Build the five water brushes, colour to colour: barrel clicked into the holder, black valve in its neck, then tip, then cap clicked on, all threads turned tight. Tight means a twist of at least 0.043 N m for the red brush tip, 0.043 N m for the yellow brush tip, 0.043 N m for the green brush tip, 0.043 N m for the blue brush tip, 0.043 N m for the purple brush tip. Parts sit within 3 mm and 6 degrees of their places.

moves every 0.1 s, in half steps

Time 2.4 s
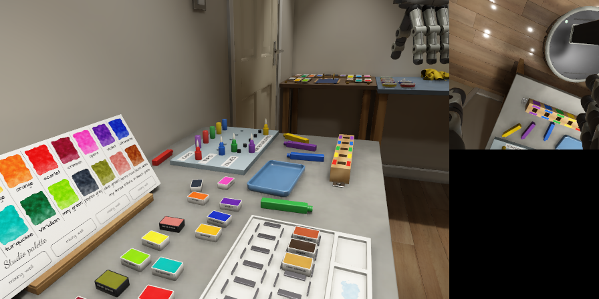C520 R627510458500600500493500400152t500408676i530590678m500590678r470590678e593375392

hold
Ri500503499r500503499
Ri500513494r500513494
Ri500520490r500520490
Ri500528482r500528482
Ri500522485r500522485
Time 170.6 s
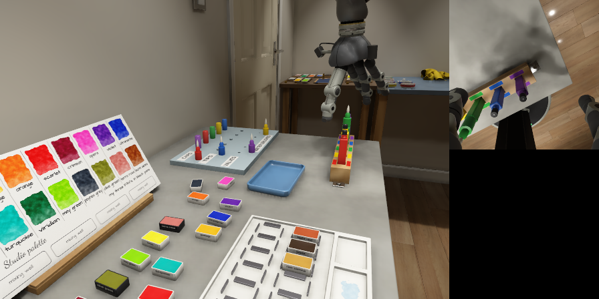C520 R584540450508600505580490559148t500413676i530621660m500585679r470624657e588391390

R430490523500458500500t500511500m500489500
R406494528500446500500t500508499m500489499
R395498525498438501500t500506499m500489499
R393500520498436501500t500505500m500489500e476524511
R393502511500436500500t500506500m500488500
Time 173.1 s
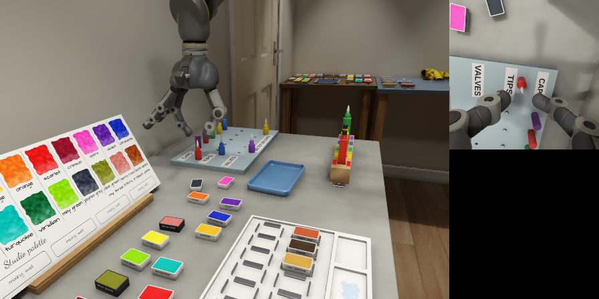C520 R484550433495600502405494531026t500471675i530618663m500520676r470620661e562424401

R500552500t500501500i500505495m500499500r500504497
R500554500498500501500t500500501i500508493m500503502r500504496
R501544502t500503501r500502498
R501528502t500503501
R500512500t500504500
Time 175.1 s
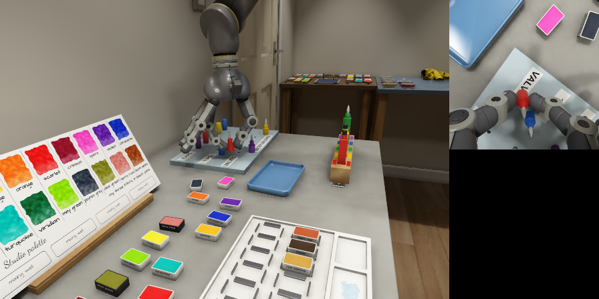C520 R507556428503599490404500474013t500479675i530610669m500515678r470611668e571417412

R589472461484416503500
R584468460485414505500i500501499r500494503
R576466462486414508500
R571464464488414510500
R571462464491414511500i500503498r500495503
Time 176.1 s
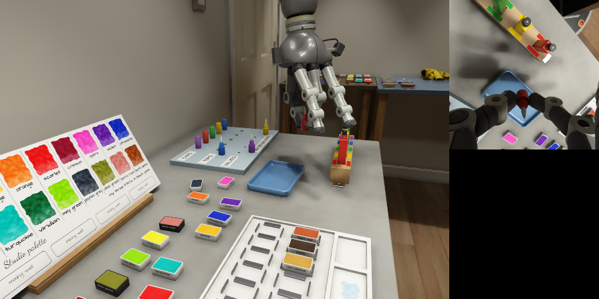C520 R548538410508599487535485408013t500479675i530604673m500515678r470596676e603391418

R565476480503416511500
R564482483505416509500
R562486485506420507500
R547496490506440505500
R529504493504464501500
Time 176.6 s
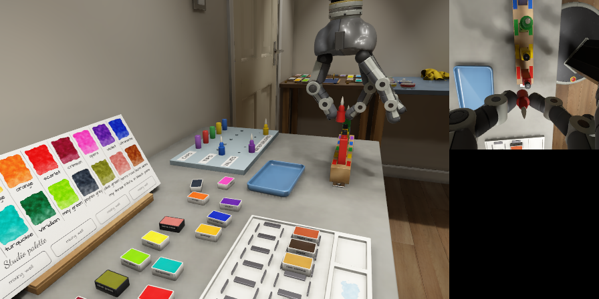C520 R565533405505600497590494456013t500479675i530604673m500515678r470595676e616383412

R512506498502484499500
hold
hold
hold
R502510499
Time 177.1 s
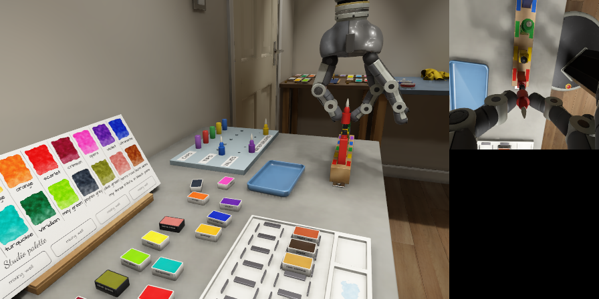C520 R566534405505600498593495463013t500479675i530604673m500515678r470595676e616382412

R502522501499500498500
R502524501
R500520500
R500518500
R500516500
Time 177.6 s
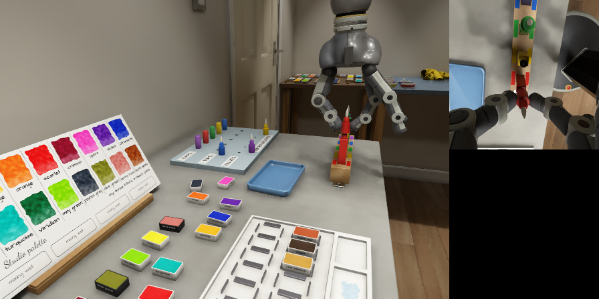C520 R567540405506600498593494463013t500479675i530604673m500515678r470595676e612386415

R500510500
hold
hold
R501502502500510500500
R500502500500526500500
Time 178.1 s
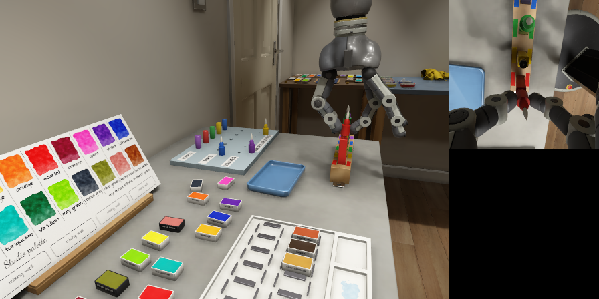C520 R566541405506600498591494460013t500480675i530604673m500516678r470595676e611386415

R500502500500558500500e493496483
R500504500500588500500
R500504500500604500500
R502502499500606500500
R502500499500604500500
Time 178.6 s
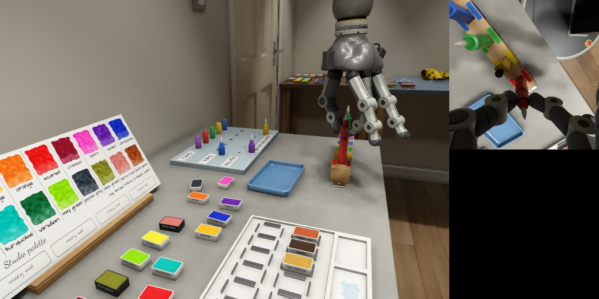C520 R566541405502600495535494406013t500479675i530605673m500515677r470595676e609384410

R502500499500604500500
R500500500500606500500
R500500500498604501500
R500500500498604501500
R500500500500604500500
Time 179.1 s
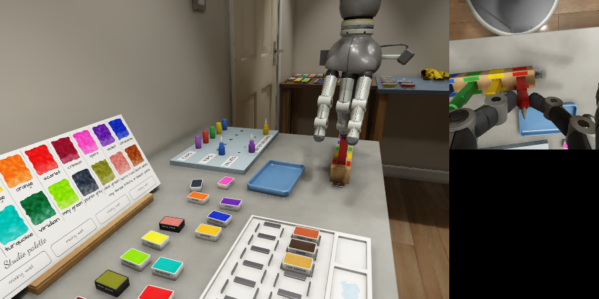C520 R566541405496600494439493421013t500479675i530605672m500515677r470595676e609382403

R499500498500604500500
R499500498500596500500t500505499i500502498m500491497
R500500500500560500500t500502499i500501499m500497499
R500500500500516500500t500499500i500501500m500501500
R500500500501462498500t500498500m500502500e499502504
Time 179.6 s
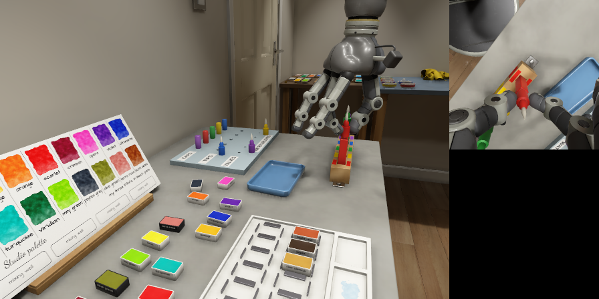C520 R566541405493600498403493476014t500478675i530602674m500516678r470595676e607381395

R500500500501418498500t500497500i500503498m500503500
R500500500500402500500
R501498502500404500500m500503500r500502499
R501498502500404500500t500500499i500509494m500503500r500512494
R500498500500404500500t500501500i500513491m500503500r500517491e506506525
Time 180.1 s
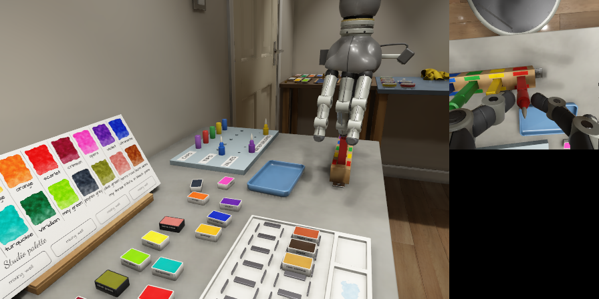C520 R566541405498600495456494410021t500476675i530606672m500520678r470598675e609382403

R500500500500404500500t500500501r500517490
R500500500500404500500i500509493r500516489
R500500500500406500500i500507494r500514490
R500500500500406500500r500510492
R500500500500404500500i500505496
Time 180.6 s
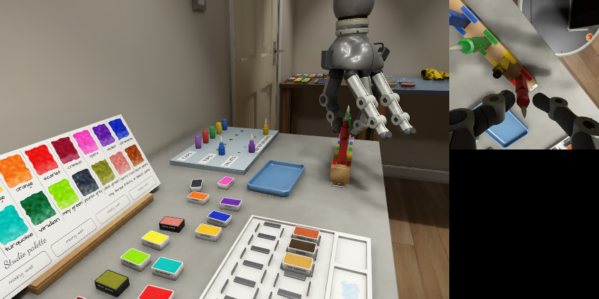C520 R566541405503600495545494411023t500476676i530619662m500522678r470623659e610384410

R500500500500404500500i500505496r500502498
R501500502500406500500i500505496r500504497e502506514
R500500500500412500500t500505499i500503497m500496500r500503497
R499500498500446500500t500506499
R500500500500486500500m500496500
